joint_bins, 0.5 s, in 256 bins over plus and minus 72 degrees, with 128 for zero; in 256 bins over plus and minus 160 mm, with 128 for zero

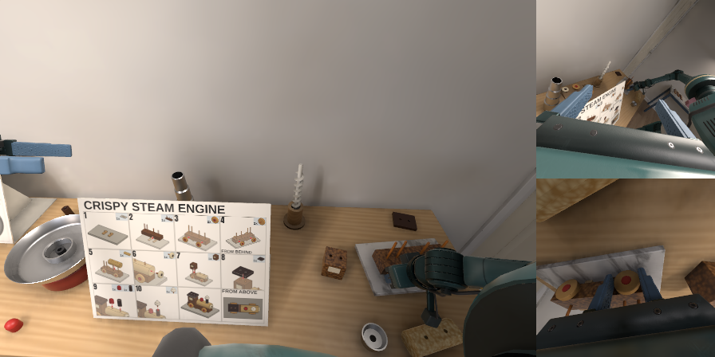R joints -24 78 -24 115 -156 47 -112, 306 -437 820, 35 -18 -92, 22 97 -11, 42. L joints 44 41 -13 88 -61 89 -31, 491 199 1212, 3 -96 -27, -91 -14 39, 110. Torso joints 496. Base. Head -17 41. Camera 110 -25 1431, 72 -22 -66, -29 -96 0

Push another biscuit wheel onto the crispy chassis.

131 126 127 127 130 129 124 83 128 128 128 128 128 128 128 255 128 128 128 128 128 128
